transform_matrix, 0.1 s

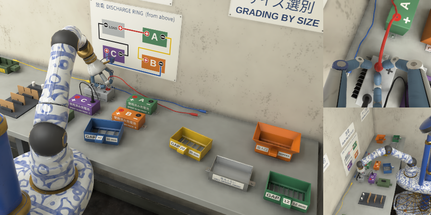R 621 111 910, 20 -45 -87, -95 12 -27, 26, tips 0 -21 133, 18 10 133, -18 11 132. Base. Camera -572 -617 1690, 79 30 -54, 39 -92 6
matrix: -0.225 -0.954 0.196 0.621 -0.888 0.118 -0.445 0.111 0.402 -0.275 -0.874 0.910; gripper: 0.026; thumb: 0.000 -0.021 0.133; index: 0.018 0.010 0.133; middle: -0.018 0.011 0.132
base: 0.000 0.000 0.000

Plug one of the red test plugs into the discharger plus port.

matrix: -0.223 -0.955 0.196 0.620 -0.884 0.113 -0.454 0.111 0.411 -0.274 -0.869 0.910; gripper: 0.030; index: 0.019 0.010 0.133; middle: -0.023 0.018 0.135
